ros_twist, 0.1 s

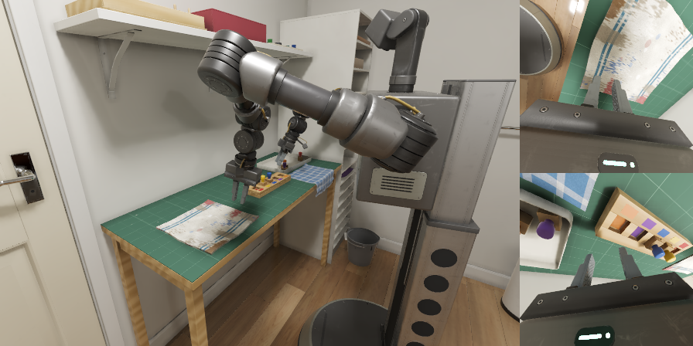R 507 -372 872, 39 20 -90, -44 90 1, 45. L 497 130 891, 20 -1 -98, 98 0 20, 22. Base. Camera 158 826 1263, 33 -88 -34, -94 -35 0

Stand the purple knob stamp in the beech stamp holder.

right_twist: {linear: {x: -0.008, y: -0.211, z: -0.013}, angular: {x: 0.00, y: 0.00, z: 0.00}}
right_gripper: {position: 0.045}
left_twist: {linear: {x: 0.000, y: 0.000, z: 0.000}, angular: {x: 0.00, y: 0.00, z: 0.00}}
left_gripper: {position: 0.022}
cmd_vel: {linear: {x: 0.000, y: 0.000}, angular: {z: 0.00}}
